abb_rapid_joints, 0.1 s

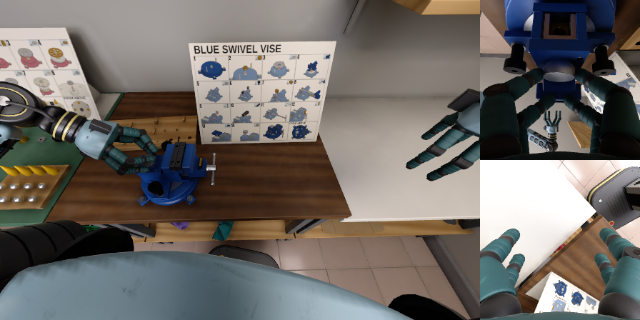R joints 133 76 -111 111 -73 106 71, 397 -348 180, 0 0 -100, -82 58 0, 96, tips 19 -56 131, 19 56 131, -19 56 131, -19 -57 131. L joints 114 117 -104 132 -53 81 30, 307 284 122, 14 -70 -70, 98 21 -1, 34, tips 19 24 131, 19 -26 131, -19 -14 128, -19 13 128. Torso joints 616. Base. Camera 121 14 454, 55 11 -83, 19 -98 0
T_ROB_R: MoveAbsJ [132.7,76.0,-110.5,111.3,-73.1,106.0,71.1], vmax, fine, tool0;
T_ROB_R: g_MoveTo 95.8;
T_ROB_R: Set_thumb [18.5,-56.3,131.3];
T_ROB_R: Set_index [18.6,55.7,131.1];
T_ROB_R: Set_middle [-18.6,55.5,131.0];
T_ROB_R: Set_ring [-18.6,-56.8,130.8];
T_ROB_L: MoveAbsJ [114.4,117.0,-103.6,132.1,-52.6,80.7,30.1], vmax, fine, tool0;
T_ROB_L: g_MoveTo 34.1;
T_ROB_L: Set_thumb [18.8,23.9,131.4];
T_ROB_L: Set_index [18.6,-26.4,131.4];
T_ROB_L: Set_middle [-18.6,-13.6,128.3];
T_ROB_L: Set_ring [-18.6,12.5,128.1];
Set_torso [616.1];
Set_base [0.0,0.0,0.0];

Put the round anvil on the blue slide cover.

T_ROB_R: g_MoveTo 95.9;
T_ROB_R: Set_thumb [18.5,-56.4,131.3];
T_ROB_R: Set_index [18.6,56.3,130.8];
T_ROB_R: Set_middle [-18.6,55.8,131.0];
T_ROB_R: Set_ring [-18.6,-56.5,130.9];
T_ROB_L: g_MoveTo 41.8;
T_ROB_L: Set_thumb [18.8,28.9,131.4];
T_ROB_L: Set_index [18.6,-31.4,131.4];
T_ROB_L: Set_middle [-18.6,-18.7,129.3];
T_ROB_L: Set_ring [-18.6,17.5,129.1];
Set_base [0.0,-0.1,0.0];
